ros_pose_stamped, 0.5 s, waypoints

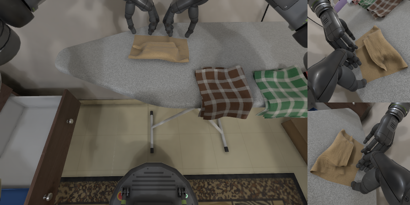R 616 -88 907, 0 0 -100, 20 98 0, 42, tips 15 18 124, 21 75 125, 4 75 125, -12 75 121, -27 78 109. L 631 40 907, 0 1 -100, -2 100 1, 42, tips 15 -18 124, 21 -75 125, 4 -75 125, -13 -76 122, -27 -77 109. Base. Head 0 49. Camera 180 -1 1207, 48 0 -88, 0 -100 0
right_pose: {position: {x: 0.6155, y: -0.0878, z: 0.9073}, orientation: {x: 0.098, y: 0.995, z: 0.000, w: 0.001}}
right_gripper: {position: 0.0416}
right_thumb: {thumb_x: 0.0147, thumb_y: 0.0183, thumb_z: 0.1244}
right_index: {index_x: 0.0213, index_y: 0.0748, index_z: 0.1252}
right_middle: {middle_x: 0.0040, middle_y: 0.0751, middle_z: 0.1254}
right_ring: {ring_x: -0.0122, ring_y: 0.0753, ring_z: 0.1212}
right_little: {little_x: -0.0272, little_y: 0.0778, little_z: 0.1093}
left_pose: {position: {x: 0.6312, y: 0.0399, z: 0.9068}, orientation: {x: -0.008, y: 1.000, z: 0.003, w: 0.000}}
left_gripper: {position: 0.0418}
left_thumb: {thumb_x: 0.0150, thumb_y: -0.0180, thumb_z: 0.1243}
left_index: {index_x: 0.0213, index_y: -0.0747, index_z: 0.1251}
left_middle: {middle_x: 0.0042, middle_y: -0.0749, middle_z: 0.1252}
left_ring: {ring_x: -0.0129, ring_y: -0.0757, ring_z: 0.1220}
left_little: {little_x: -0.0275, little_y: -0.0773, little_z: 0.1090}
base: {forward: 0.0000, left: 0.0000, turn_left: 0.000}
head: {pan: 0.000, tilt: 0.851}

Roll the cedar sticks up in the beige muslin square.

right_pose: {position: {x: 0.6153, y: -0.0883, z: 0.8941}, orientation: {x: 0.103, y: 0.995, z: 0.000, w: 0.000}}
right_gripper: {position: 0.0418}
right_thumb: {thumb_x: 0.0148, thumb_y: 0.0183, thumb_z: 0.1244}
right_index: {index_x: 0.0212, index_y: 0.0751, index_z: 0.1251}
right_middle: {middle_x: 0.0036, middle_y: 0.0750, middle_z: 0.1253}
right_little: {little_x: -0.0271, little_y: 0.0779, little_z: 0.1093}
left_pose: {position: {x: 0.6316, y: 0.0377, z: 0.8928}, orientation: {x: -0.007, y: 1.000, z: 0.003, w: 0.001}}
left_thumb: {thumb_x: 0.0152, thumb_y: -0.0180, thumb_z: 0.1243}
left_middle: {middle_x: 0.0043, middle_y: -0.0750, middle_z: 0.1252}
left_ring: {ring_x: -0.0128, ring_y: -0.0752, ring_z: 0.1220}
left_little: {little_x: -0.0274, little_y: -0.0774, little_z: 0.1090}
head: {pan: 0.000, tilt: 0.849}
